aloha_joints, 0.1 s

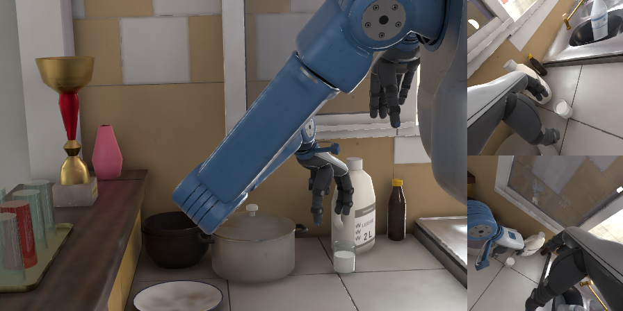R joints 89 18 -90 121 53 -98 100, 596 89 440, 0 0 -100, 100 0 0, 136, tips 21 -15 175, 30 148 177, 6 149 178, -18 150 173, -40 147 146. L joints 22 37 -30 104 50 -66 -11, 692 205 171, 0 -1 -100, -73 69 -1, 92, tips 21 -10 177, 34 -123 178, 9 -123 178, -14 -57 94, -30 -55 85. Torso joints 616. Camera -966 526 670, 98 -4 -20, -5 -100 -3
[0.381, 0.651, -0.531, 1.822, 0.879, -1.143, -0.184, 0.68, 0.021, -0.010, 0.177, 0.034, -0.123, 0.178, 0.009, -0.123, 0.178, -0.014, -0.057, 0.094, -0.030, -0.055, 0.085, 1.560, 0.309, -1.573, 2.106, 0.922, -1.708, 1.752, 1.00, 0.021, -0.015, 0.175, 0.030, 0.148, 0.177, 0.006, 0.149, 0.178, -0.018, 0.150, 0.173, -0.040, 0.147, 0.146, 0.616]

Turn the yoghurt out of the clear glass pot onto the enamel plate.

[0.399, 0.591, -0.562, 1.750, 0.879, -1.104, -0.265, 0.67, 0.022, -0.010, 0.177, 0.034, -0.123, 0.177, 0.009, -0.123, 0.178, -0.014, -0.057, 0.094, -0.030, -0.055, 0.085, 1.561, 0.308, -1.572, 2.106, 0.924, -1.709, 1.752, 1.00, 0.021, -0.015, 0.175, 0.030, 0.148, 0.177, 0.006, 0.149, 0.178, -0.018, 0.150, 0.173, -0.040, 0.147, 0.146, 0.615]
